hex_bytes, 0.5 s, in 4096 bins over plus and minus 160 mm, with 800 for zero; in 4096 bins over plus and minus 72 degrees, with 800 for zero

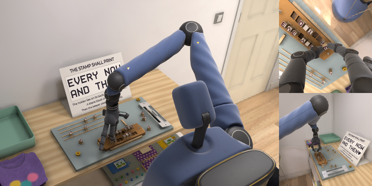R -71 1209 1251, 1 100 -2, -26 -2 -96, 65, tips 0 -17 176, 15 14 178, -15 126 155. Base. Camera 1310, 4 60 80, 100 -6 0

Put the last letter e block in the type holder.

8B26FE92F7FA80962AABF800800800800800800800800800800800800
